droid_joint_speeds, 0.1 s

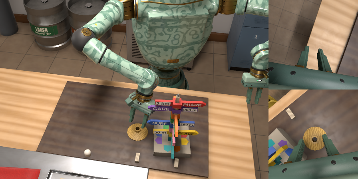R joints 110 37 -118 108 -136 87 -92, 525 -219 870, 27 -21 -94, -61 -79 0, 50. L joints 108 65 -107 122 93 -79 76, 492 280 916, 34 -5 -94, -14 -99 0, 24. Torso joints 273. Base. Camera 1270 -294 1890, -67 6 -74, 9 100 -1

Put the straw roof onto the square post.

[-0.16, -0.06, -0.02, -0.09, -0.09, -0.05, 0.15, 0.55, 0.00, 0.00, 0.00, -0.01, 0.00, 0.01, -0.01, 0.78, 0.000, 0.000, 0.000, 0.00]
